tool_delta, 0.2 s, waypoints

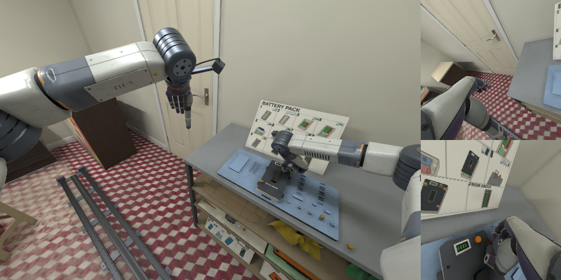R 386 523 464, -1 100 1, 100 1 4, 3, tips 16 33 107, 18 57 108, 7 45 63, -10 42 57, -22 42 52. L -83 221 446, 0 100 0, 23 0 -97, 96, tips 15 12 123, 21 -106 124, 4 -106 125, -13 -107 122, -28 -104 102. Base. Camera 562, 0 58 81, 100 0 0

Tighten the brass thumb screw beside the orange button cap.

R501500501499500559497t502506497i501495498m500500500r500500500l500500499 L501499500 B500500500
